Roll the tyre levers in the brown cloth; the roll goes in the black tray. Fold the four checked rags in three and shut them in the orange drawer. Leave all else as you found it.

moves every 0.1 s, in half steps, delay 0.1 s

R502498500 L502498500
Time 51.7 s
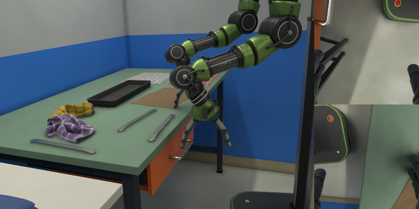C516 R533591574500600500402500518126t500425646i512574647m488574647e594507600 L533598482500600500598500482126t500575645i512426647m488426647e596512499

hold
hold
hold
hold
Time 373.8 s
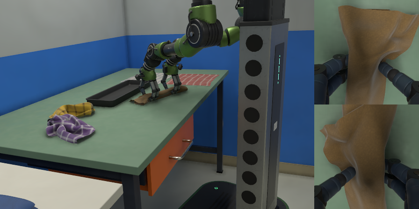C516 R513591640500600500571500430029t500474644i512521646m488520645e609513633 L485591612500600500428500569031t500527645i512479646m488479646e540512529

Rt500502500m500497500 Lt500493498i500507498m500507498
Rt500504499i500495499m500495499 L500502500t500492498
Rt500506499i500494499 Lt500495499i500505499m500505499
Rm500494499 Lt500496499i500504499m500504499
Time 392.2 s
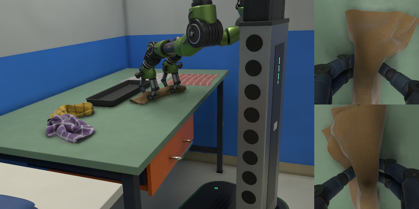C516 R513589640500600500571500430021t500478644i512516646m488516646e609512633 L485589612500600500428500570022t500523645i512484646m488483646e540512528

Rt500514495i500488496m500488496 Lt500489497i500509497
Rt500515495 Lt500489497i500510497m500510497
Rt500516495i500487495m500487495 Lt500488496i500510496m500511496
Rt500516494i500486495m500486495 Lt500487496i500511496
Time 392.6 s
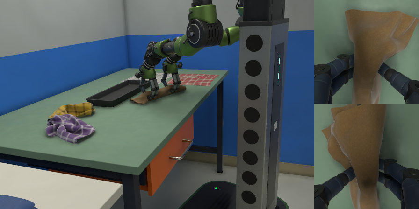C516 R513589640500600500571500430020t500478644i512516646m488516646e609512633 L485589612500600500428500570021t500522644i512484646m488483646e540512528

Rt500517494 Lt500486496i500512496m500512496
Rt500518493i500485494m500485494 Lt500486495i500512495m500513495
Rt500518493i500484494m500484494 Lt500485495i500513495
Lt500484495i500514495m500514495
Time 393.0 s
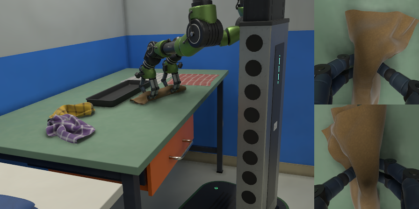C516 R513589640500600500571500430020t500479644i512516646m488516646e609512633 L485588612500600500428500570020t500521644i512485646m488484646e540512528

Rm500485494 L502502499500500500500t500484494i500515494m500515494
Lt500483494
Li500516494m500516494
Rm500485494 Lt500482493i500516493
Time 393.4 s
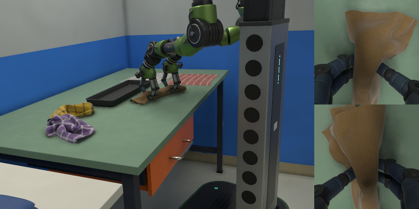C516 R513589640500600500572500430018t500480643i512515646m488515646e609512633 L485588612500600500428500570019t500520644i512485646m488484646e541512528

Rt500514496i500487495m500487495 Li500517493
Rt500509497i500490496m500490496 Lm500516494
Rt500506499i500491497m500492497
Rm500494499 Lm500514495
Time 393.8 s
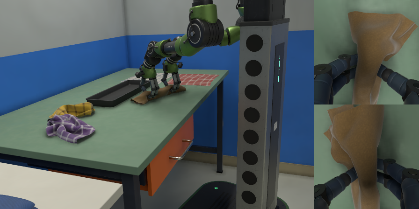C516 R513589640500600500571500430011t500485642i512513645m488512645e609512633 L485588612500600500428499570010t500515642i512488645m488487645e541512528

Rt500504500i500493498m500494499 L500504500
Rt500505499i500492498m500493498
Rt500507498i500491497m500492497
Rt500508498i500490497m500491497
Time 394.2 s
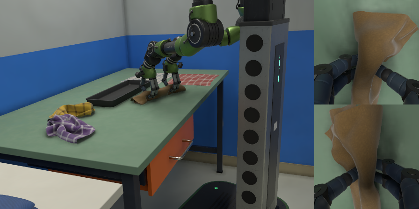C516 R513589640500600500571500430010t500485642i512513646m488512645e609512633 L485588612500600500428500570010t500515642i512488645m488488645e541512528

Ri500489496m500490496
Rt500509497m500489496
Rt500510497i500487495m500488496
Rt500511496m500488495 Li500514495m500514494
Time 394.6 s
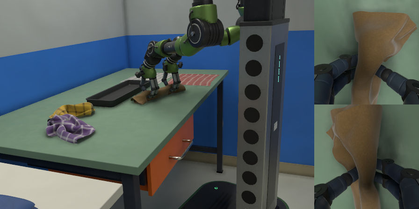C516 R513588640499600500571501430010t500485642i512512646m488512646e609512633 L485588612500600500428499570010t500515642i512488645m488488646e541512528

Rt500512496i500486495m500487495
Ri500486494m500486494
Rt500513495i500485494 Lt500487495
Rt500514495m500485494
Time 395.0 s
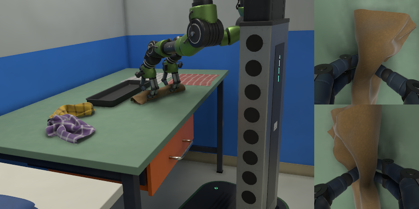C516 R513588640499600501571501430009t500486642i512512646m488512646e609512633 L485588612499600501428499570010t500515642i512488645m488488646e541512528

hold
Ri500484493
hold
hold
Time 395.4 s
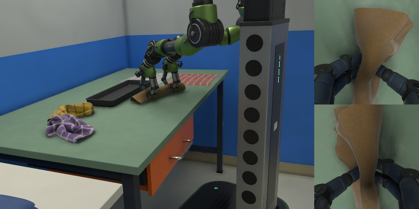C516 R513587640499600501571501430009t500486642i512513647m488512646e609512633 L485587612499600501428499570010t500515642i512488646m488488645e541512528

hold
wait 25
R498500501500500500500
hold
hold
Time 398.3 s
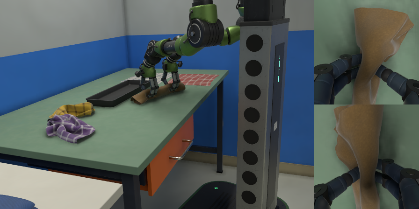C516 R513587640499600501571501430009t500486642i512513647m488512646e610512633 L485587612499600501428499570010t500515642i512489646m488488645e541512528

Rm500484493
hold
R500500500
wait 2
Ri500484493
R500504500t500512495i500485494m500486494
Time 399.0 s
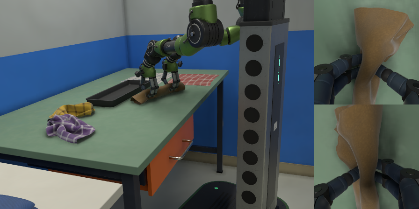C516 R513587640499600501571501430009t500486642i512512646m488512646e610512633 L485587613499600501428499570010t500515642i512489645m488488645e541512528

R502510499499500498500t500499500i500500498m500500498
R504516499t500477504i500522501m500523501
R506516498t500466504i500531501m500535501
Rt500466502i500530501m500531501
R502506499t500476499i500519499m500518499
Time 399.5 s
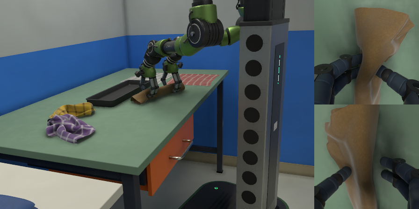C516 R513589640500600500571501430057t500461646i512535648m488537648e610512633 L485587613499600501428499570010t500515642i512489645m488488645e541512528

Rt500493499
Rt500501500
Rt500504500
R499498498
R500496500
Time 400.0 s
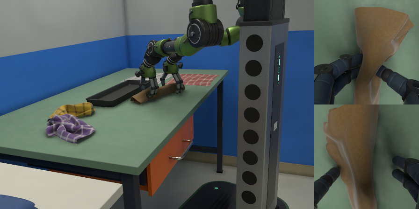C516 R513589640500600500571501430081t500449645i512548647m488548647e610512633 L485587613499600501428499570010t500515642i512489645m488488645e541512528

hold
R500496500
R500496500
R500494500
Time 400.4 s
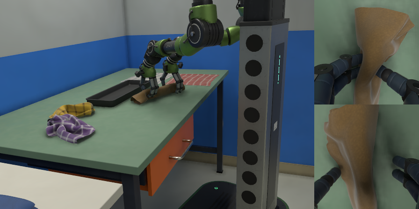C516 R513589640499600500571501430080t500450645i512548647m488548647e610512633 L485587613499600501428499570010t500515642i512489645m488488645e541512528

R500494500
R500494500
R500494500
hold
